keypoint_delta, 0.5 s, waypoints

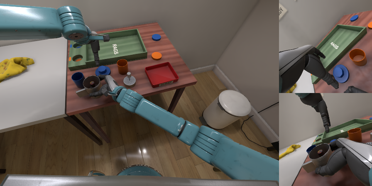R -204 470 338, -90 44 4, 4 0 100, 62, tips 16 8 124, 21 85 125, 4 86 125. L -189 390 463, 0 100 0, 15 0 -99, 62, tips 15 8 124, 15 -95 126, 6 -44 75. Camera 513, 0 84 55, 100 0 0

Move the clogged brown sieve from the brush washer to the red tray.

R500500500501499515500499485t502535493i499478497m500487499 L497486476488501524514501476t500484500i500523500m500500500
